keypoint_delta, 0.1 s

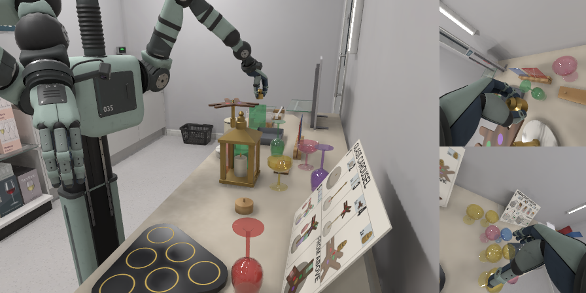R -215 165 394, -1 100 0, 46 0 -89, 81, tips 13 -10 103, 18 89 104, 3 90 105, -11 90 102. L 165 203 1219, 1 100 0, -72 1 -69, 22, tips 13 -21 104, 20 -55 105, 6 -57 105, -8 -36 47. Base. Camera 513, 0 33 94, 100 1 0

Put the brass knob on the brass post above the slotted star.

R500500500 L469494530509500513491500489t501489498i499505499m500506498r500501501 B500500500
